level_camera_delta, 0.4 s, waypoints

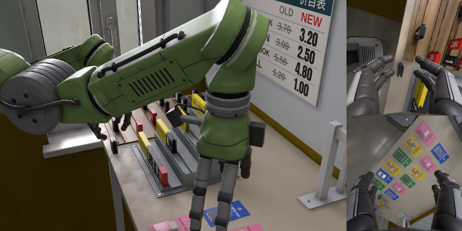R 68 378 455, 0 100 0, 39 0 92, 126, tips 18 -74 147, 18 74 147, -18 74 147, -18 -74 147. L -192 521 932, 1 96 27, 84 -16 52, 45, tips 19 30 147, 18 -31 146, -18 -30 147, -18 31 147. Base. Camera 1429, -1 46 89, 100 2 0

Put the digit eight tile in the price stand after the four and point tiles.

R500500500m500500500 L504498502501521516500t500500500i500499500m500500500r500501500 B500499500
